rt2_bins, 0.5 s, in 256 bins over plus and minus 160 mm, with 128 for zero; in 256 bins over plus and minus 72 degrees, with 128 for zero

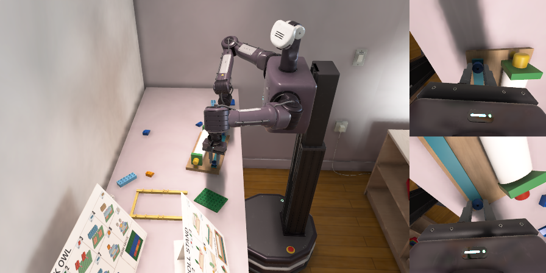R 320 -170 58, 1 0 -100, 80 -59 1, 25. L 365 81 58, 0 0 -100, 95 -31 0, 25. Base. Camera 338 1364 1177, 5 -80 -60, -100 -5 -1

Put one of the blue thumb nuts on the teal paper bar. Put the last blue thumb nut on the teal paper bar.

0 128 128 128 129 129 24 255 128 128 128 128 128 27 255 128 128 128
